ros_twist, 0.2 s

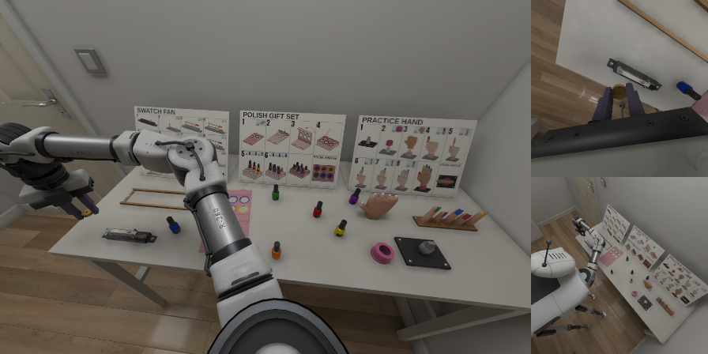R 478 561 136, -1 0 -100, 68 -73 0, 24. Base. Camera 252 13 546, 73 11 -67, 15 -99 0

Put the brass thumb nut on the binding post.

twist: {linear: {x: 0.006, y: 0.007, z: -0.109}, angular: {x: 0.00, y: 0.00, z: 0.00}}
gripper: {position: 0.000}
cmd_vel: {linear: {x: 0.000, y: 0.000}, angular: {z: 0.00}}
